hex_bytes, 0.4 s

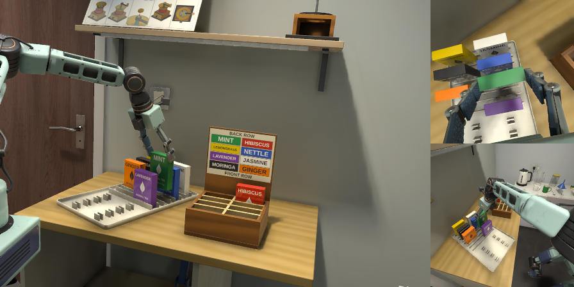R -163 320 1275, 28 88 37, 80 -1 -59, 86. Base. Camera 503, 2 21 98, 100 -8 0

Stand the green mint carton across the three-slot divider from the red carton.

892C036AD8C3804682654800800800
